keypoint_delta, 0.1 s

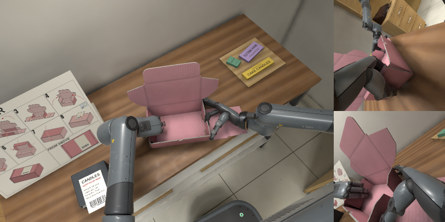R 71 822 400, -92 27 -29, -27 12 95, 96, tips 11 -31 112, 33 140 100, 6 143 111, -12 38 106. L -109 830 373, -1 91 42, -98 7 -18, 20, tips 15 -20 124, 24 -57 123, 6 -55 123, -14 -46 62. Base. Camera 858, -7 88 48, 100 7 0

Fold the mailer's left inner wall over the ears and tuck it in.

R498504500497500503501501504t502506504i500500500m500500500r499508505 L493500499520499504489501499t502481496i500501500m500501500r500501499 B500500500
